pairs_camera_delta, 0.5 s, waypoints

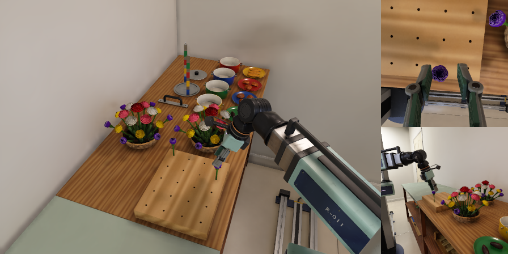R 93 103 932, -38 66 65, 23 -61 75, 37. Camera 773, 1 -77 -64

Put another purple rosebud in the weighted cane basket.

position x=-4 y=+30 z=+16 rotation rx=+0.2 ry=+0.4 rz=-0.6
